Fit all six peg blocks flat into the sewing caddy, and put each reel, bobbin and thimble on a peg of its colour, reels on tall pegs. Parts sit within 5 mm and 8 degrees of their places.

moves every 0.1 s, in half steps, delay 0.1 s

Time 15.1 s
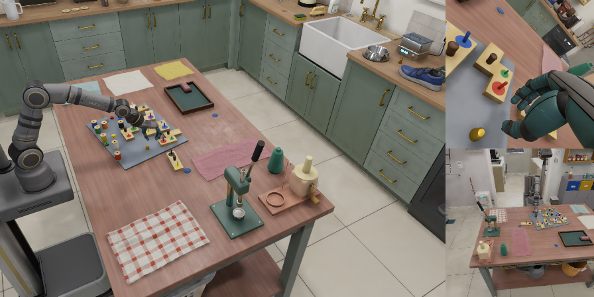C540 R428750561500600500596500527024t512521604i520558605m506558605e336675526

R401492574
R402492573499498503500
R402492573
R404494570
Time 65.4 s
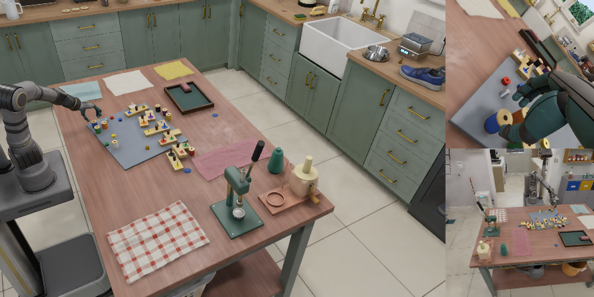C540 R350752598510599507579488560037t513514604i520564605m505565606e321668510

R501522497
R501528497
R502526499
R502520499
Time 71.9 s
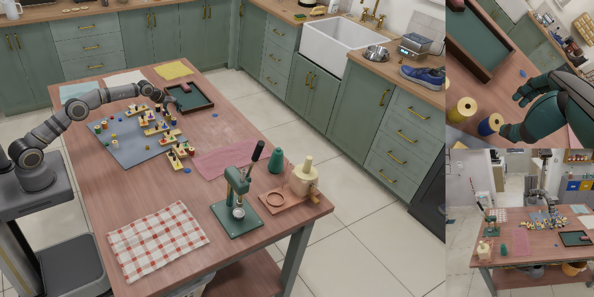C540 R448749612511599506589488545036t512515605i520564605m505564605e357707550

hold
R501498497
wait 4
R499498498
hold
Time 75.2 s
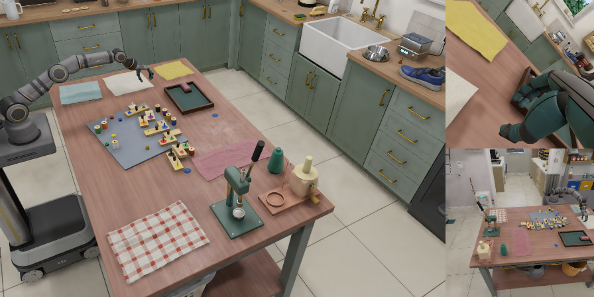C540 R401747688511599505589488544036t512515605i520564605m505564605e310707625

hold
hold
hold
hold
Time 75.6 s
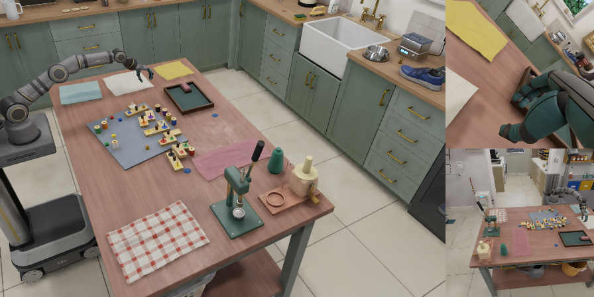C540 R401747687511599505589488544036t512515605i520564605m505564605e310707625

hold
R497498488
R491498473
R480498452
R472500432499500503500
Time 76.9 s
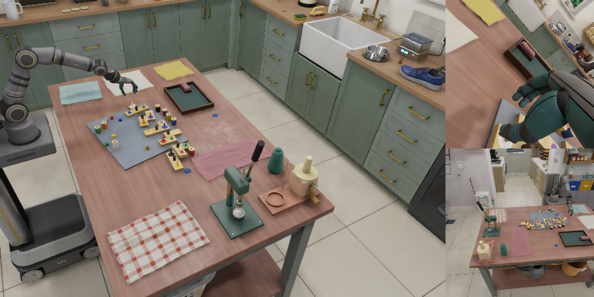C540 R384747648507600503589492545036t512515605i520564605m505564605e292677604

R454502385498500505500
R454502385499500507500
R453502385499500507500
R453502387496500506500
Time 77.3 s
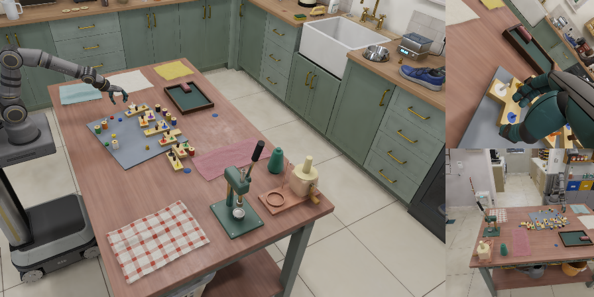C540 R376747626504600503589495545036t512515605i520564605m505564605e284671592

R453502387496500506500
R457504390496500506500
R461510401
R468518418
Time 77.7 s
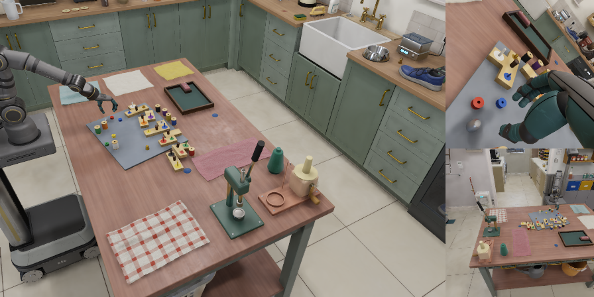C540 R367748606501600501589499545036t512515605i520564605m505564605e275669585

R480524446499500503500
R490526472
R498520490
hold
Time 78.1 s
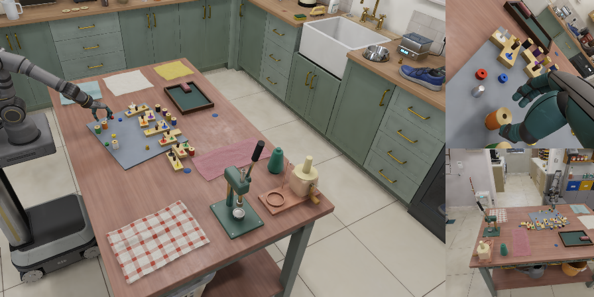C540 R363752596500600500589500545036t512515605i520564605m505564605e272668582

hold
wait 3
R503500501
R503500503
hold
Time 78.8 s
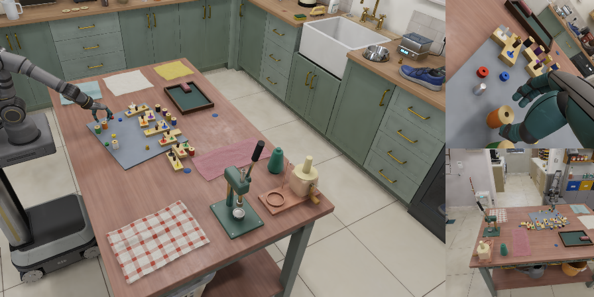C540 R363753596500600500589500545036t512515605i520564605m505564605e273668583

hold
hold
R500506500
R502512499
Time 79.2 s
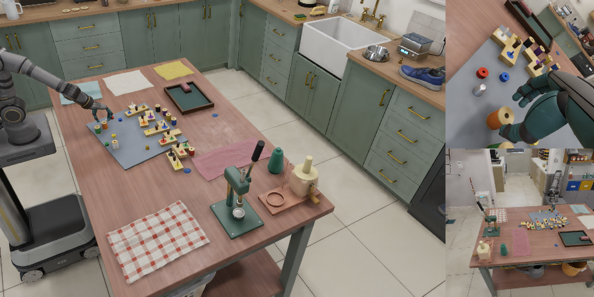C540 R363753597500600500589500545036t512515605i520564605m505564605e273669583

R502520499
R502524499
R500524500
R500518500
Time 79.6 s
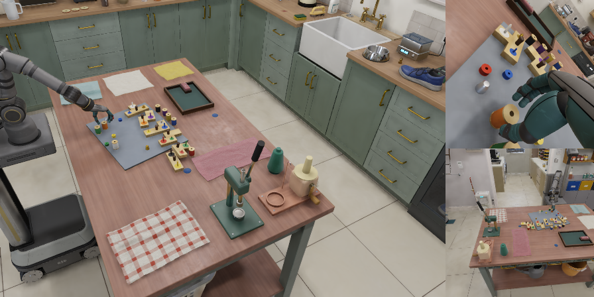C540 R363757597500600500589500545036t512515605i520564605m505564605e275669583

R502510499
hold
hold
hold
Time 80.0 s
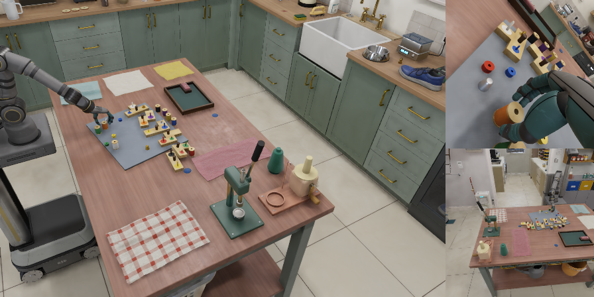C540 R363758597500600500589500545036t512515605i520564605m505564605e276669584

R501502502t500504500i500497500m500497500
R501504502t500506500i500495500m500495500
Rt500506500i500495500m500495500
R502502499t500505500i500495500m500495500
Ri500498499m500498499
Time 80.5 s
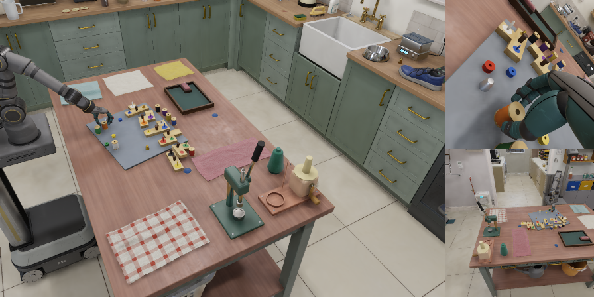C540 R363759597500600500589500545026t512520605i520560605m505560605e276669584

Rt501507499i499496500m500496499
Rt500501500i500499500m500499500
Rt500505499i500497500m500497500
Rt501508498i499495499m500495499
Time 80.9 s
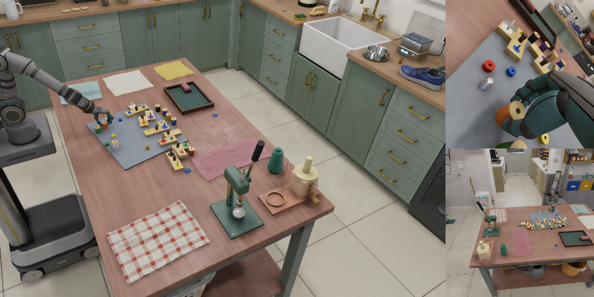C540 R364759597500600500589500545023t513522605i520558605m505558605e276669584

Rt501510497m500495498
Ri499494498m500494498
R500498500
R500488500t500510498
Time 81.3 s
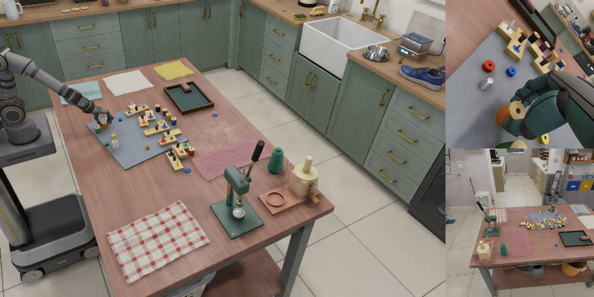C540 R364759597500600500589500545020t513523604i520556605m505556605e276669584

R502474504
R504458520i499495499
R507452543t501511497
R512462577
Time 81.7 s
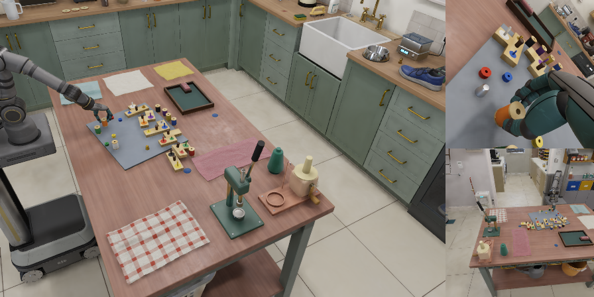C540 R364754599500600500589500545020t512523605i520556605m505556605e274669583

R515478604
R517492620
R517498625
R517500625
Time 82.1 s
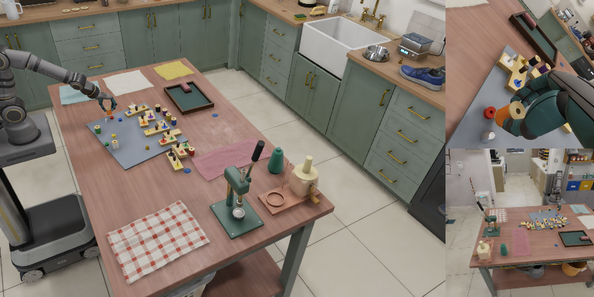C540 R366750617500600500589500545020t513523604i520556605m505556605e275669586

R515500626
R516498623
R516498623
R516500623
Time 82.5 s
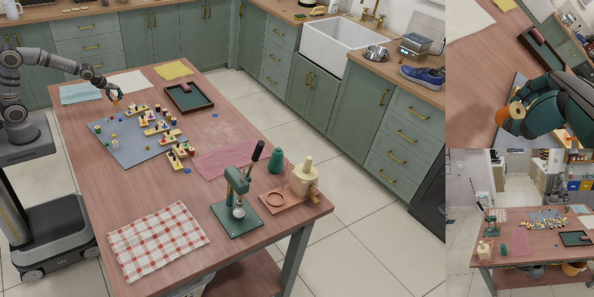C540 R369750640500600500589500545020t513523604i520556605m505556605e282671593

R517502625e532530571
R516504623e530536577
R516510617
R513528594
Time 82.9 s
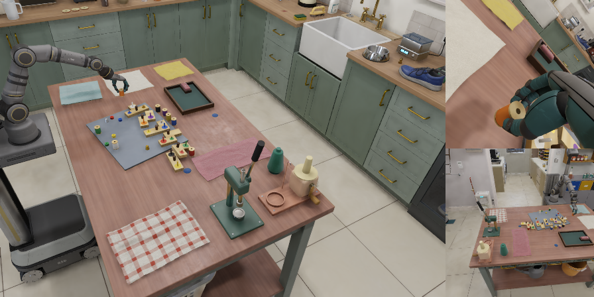C540 R372750664500600500589501545020t513523604i520556605m505556605e288676606

R510546567
R506550536
R502542514
R502528499
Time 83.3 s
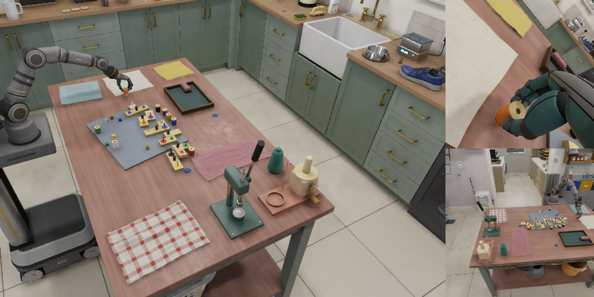C540 R373758676500600500589500545020t513523604i520556605m505556605e292683616

R500518496
R501510497
hold
hold
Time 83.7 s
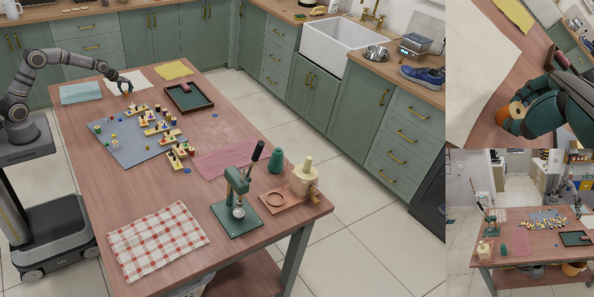C540 R373762676500600500589500545020t513523604i520556605m505556605e293684617

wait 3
R501498497
R500498496
hold
hold
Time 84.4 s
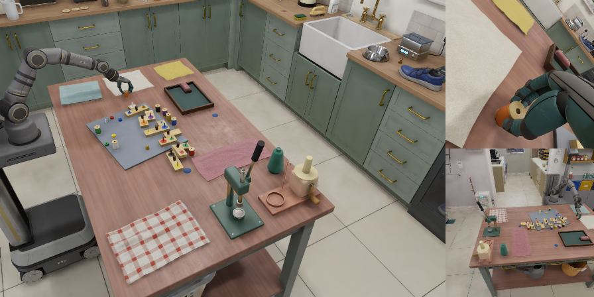C540 R373761675500600500589500545020t513523604i520556605m505556605e293684617

hold
R499498498t500508498i500496499m500496499
R499496498t500503500i500499500m500499500
Rt500499500i500501500m500501500
Rt500499500i500502500m500501500
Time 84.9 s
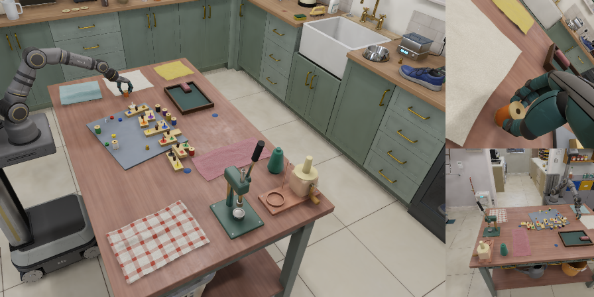C540 R373761675500600500589500545022t512522605i520557605m505557605e293684617

R502498499t500498500i500502500m500502500
R502496499t500498500i500503500m500502500
R502488499t500494500i500505500m500506500
R500478496
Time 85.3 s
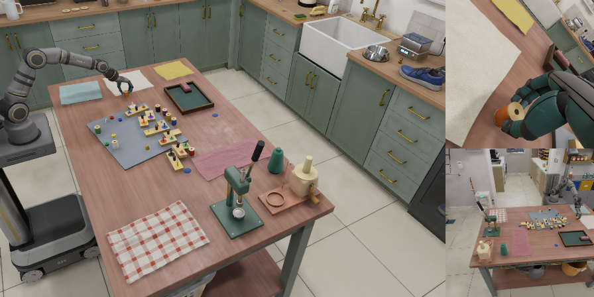C540 R373761675500600500589500545026t512520605i520559605m505559606e293684617

R502464478
R505456455i500502500
R509462423502502499500
R512476398501504497500
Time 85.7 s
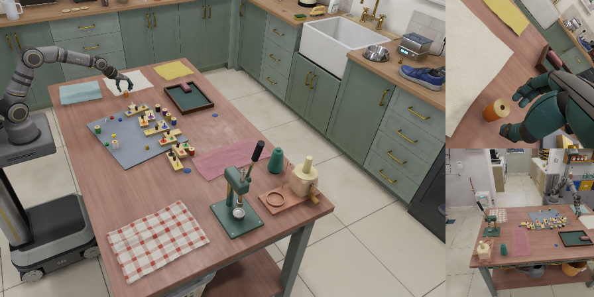C540 R373754670500600500589500545035t512515605i520563605m505564606e292681614

R511488381501506497500
R511492376501506497500
R511492376501506497500
R514492377501506497500
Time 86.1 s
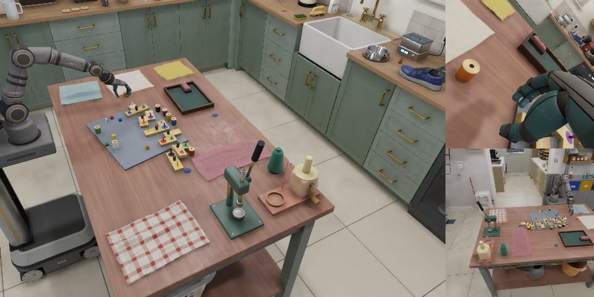C540 R376752649502600501591497542036t512515605i520564605m505564606e289675603

R512494378501506497500
R513494375501506497500
R511494376500506496500
R513494375500506496500
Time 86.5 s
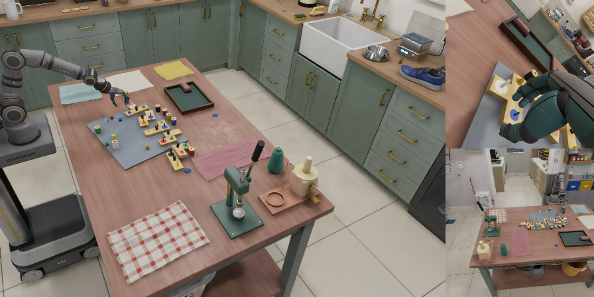C540 R378751626504600502592495539036t512515605i520564605m505564606e286672593

R512494378500506496500
R514494377
R511494376501504497500
R513494375501506497500
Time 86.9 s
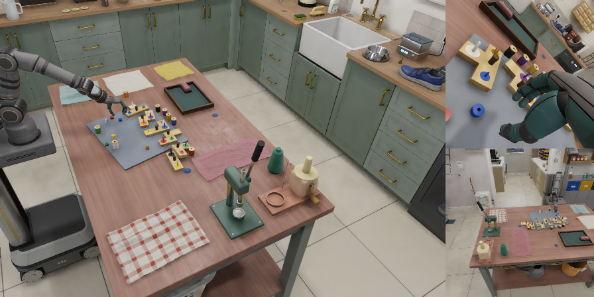C540 R380750603507600503593492535036t512515605i520564605m505564606e284671586

R514494377500506496500
R514496377500506496500
R512496378500506496500
R511496381
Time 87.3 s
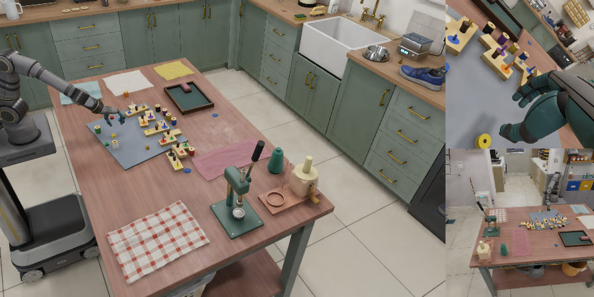C540 R383749581510599504594490532036t512515605i520564605m505564606e285671582

R509502392499504498500
R510512409
R506522441
R503526471
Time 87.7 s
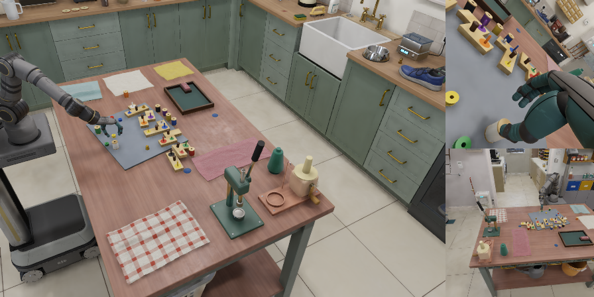C540 R385749562511599504595488530036t512515605i520564605m505564606e290673578

R501518493
R502508499
hold
hold
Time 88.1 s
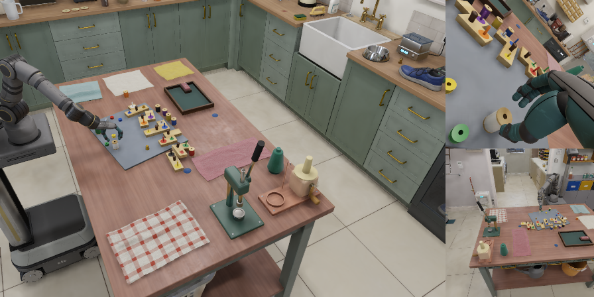C540 R385752559511599503595488529036t512515605i520564605m505564606e292674576

hold
R500500500
hold
R500506500
R501512502502502499500
R501522502
R501528502
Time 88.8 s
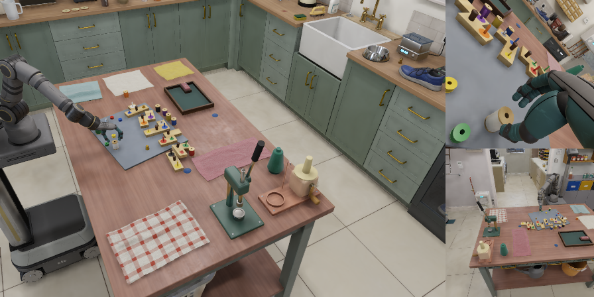C540 R385754559511599504595488529036t512515605i520564605m505564606e293674576

R501528502
R503522501
hold
hold
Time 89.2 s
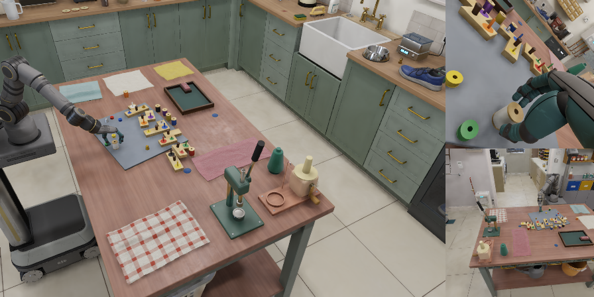C540 R385759560512599504595488529036t512515605i520564605m505564606e294675575

R500500500
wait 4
R501500502
hold
hold
R500502500t500506500i500495500m500494500
R500504500
Ri500495500m500494500
